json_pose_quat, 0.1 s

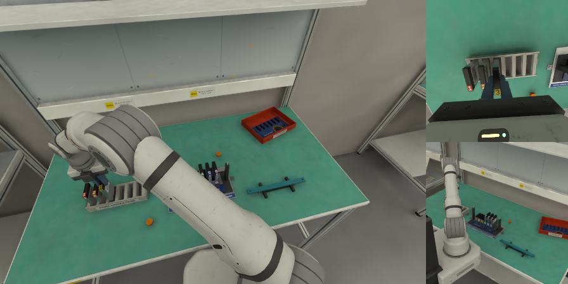R 424 544 123, 1 -5 -100, 19 -98 5, 13. Base. Camera 4 146 775, 68 -4 -73, -5 -100 0
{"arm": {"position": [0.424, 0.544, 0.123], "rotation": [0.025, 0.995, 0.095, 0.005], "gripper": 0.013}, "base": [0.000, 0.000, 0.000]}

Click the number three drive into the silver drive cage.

{"arm": {"position": [0.423, 0.543, 0.175], "gripper": 0.000}}
